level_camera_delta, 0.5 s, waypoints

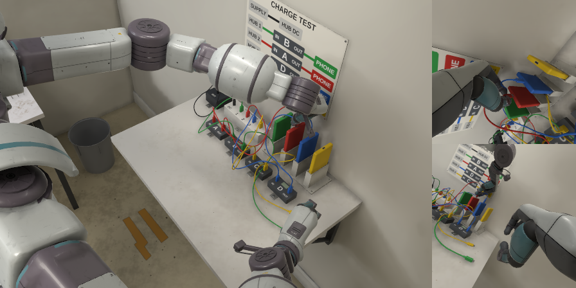R 236 930 574, 35 82 45, 51 -57 64, 10, tips 24 36 133, 26 80 135, 9 54 92. L 263 876 937, -30 86 41, -86 -6 -51, 0, tips 27 -45 153, 25 -72 155, 9 -55 84. Base. Camera 1882, 0 73 69, 100 0 0

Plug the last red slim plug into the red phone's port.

R500500500500500500501t500500500i500500500m500500500 L503503504499497501500t501485495i503516494m500500500 B500500500
